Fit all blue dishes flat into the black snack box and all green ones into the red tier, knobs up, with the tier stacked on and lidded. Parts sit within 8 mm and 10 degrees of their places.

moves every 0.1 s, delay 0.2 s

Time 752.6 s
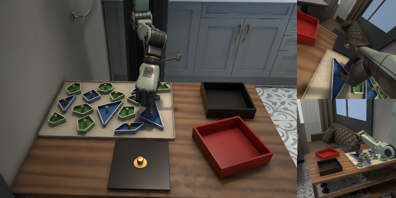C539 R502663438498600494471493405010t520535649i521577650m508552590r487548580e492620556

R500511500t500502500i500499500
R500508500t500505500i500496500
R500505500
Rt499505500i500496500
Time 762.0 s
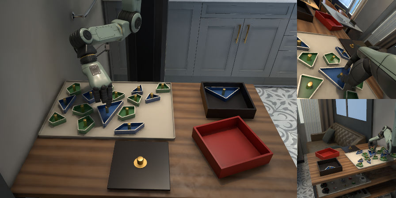C539 R456662445503600494550493413010t519536649i521577650m508552589r487549579e477618547

R501513501
R501514501
R500512500t501502500i500498500
R500509500t500506500i500495500
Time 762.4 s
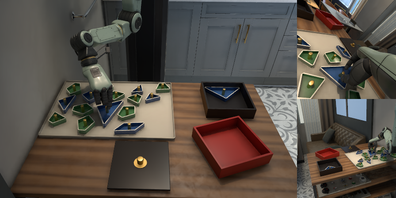C539 R457666446503600494550493413010t519536649i521577650m508552589r487549579e478618547

R500504500i500495500
R500502500t500505500i500494500
Rt500505500i500495500
Rt501500500i501494500
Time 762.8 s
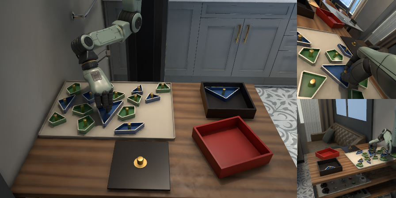C539 R457669446503600494550493413002t519541649i521572650m508552589r487549579e478618547

Rt501503499i501496499
R500500500t501507497i501493497m500500497r500500497
R500499500t501509497m501500496
R500492500t500510497i501492497r500500496
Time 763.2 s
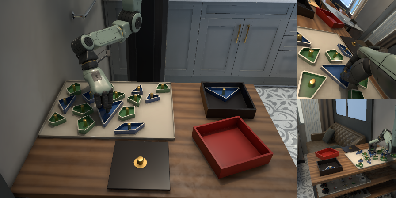C539 R457669445503600494550493413000t520541649i522569650m507552588r487549579e478618547

R502484500t500509498i501492498m500500496r500500497
R510479501500499500500m500500496r500500497
R521477503t501508498m500500496r500500497
R536481504500497499500m500500496r500501497
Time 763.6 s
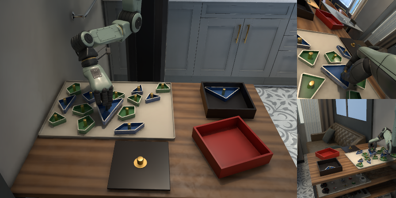C539 R458663446503600494550493414000t519543649i521570651m508553583r487549574e478618548

R547488505500496499500
R552493506501496500500m500500496r500501497
R552495506500496500500
R552497506500496499500m500501497r500501497
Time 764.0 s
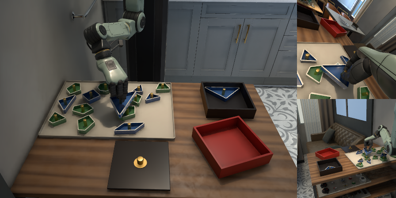C539 R474657447503600494553493416000t519543649i521570651m508553579r487550571e482619551

R552497506500496499500
R552497505500496499500
R553497506500496499500
R553497506500496499500
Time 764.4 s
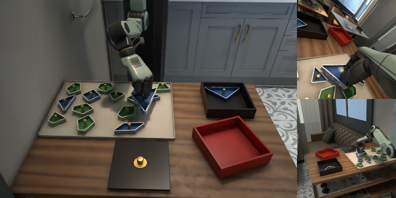C539 R501656450503600495559494419000t519543649i521570651m508554576r487551568e488620557

R552497506500496499500
R552497506499496499500
R553496506499496499500
R553497506500495499500
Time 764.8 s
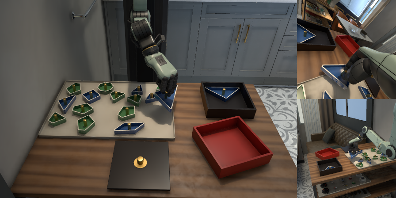C539 R524655453503600495564494423000t519543649i521570651m508554576r487551568e491621559

R552497505500495499500
R552497505500496499500
R552496506500496499500
R552496506500496499500
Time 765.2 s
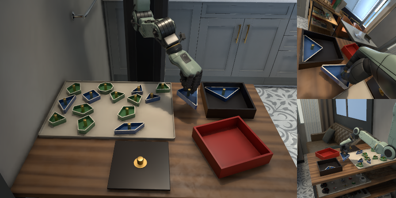C539 R548654455503600495569494428000t519543649i521570651m508554576r487551568e494620555

R553496506500496499500
R553497506500496499500
R551498505500496499500
R549499505499496499500
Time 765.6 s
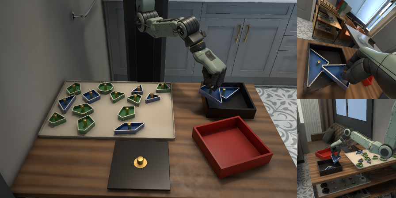C539 R571652458504600496573495432000t519543649i521570651m508554576r487551568e501619549

R545500505499497499500
R538502504500497499500
R530504502500497499500
R519506501
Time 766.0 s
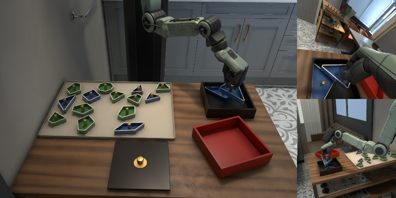C539 R592653461504600496576494436000t519543649i521570651m508554576r487551568e510616544

R510506501
R503504501
hold
hold
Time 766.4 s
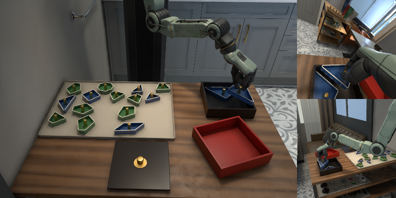C539 R597655461505600496577494437000t519543649i521570651m508554576r487551568e513615543

R498501499500500497500
R497503499500500495500
R498506500500500496500
R500509500
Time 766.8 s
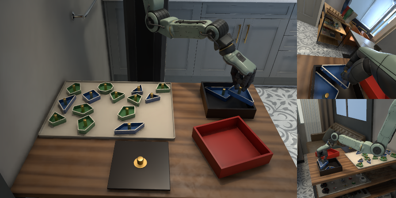C539 R597656461507600496577492437000t519543649i521570651m508554576r487551568e512615543

R502512498
R504514496
R504512497
R501511500
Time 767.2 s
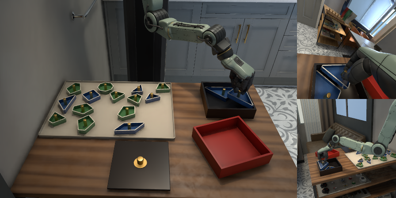C539 R598662460510599496577490437000t519543649i521570651m508554576r487551568e511616543

R500510503
R500509505
R500507504
R500507502t501506499i501493498r500501500
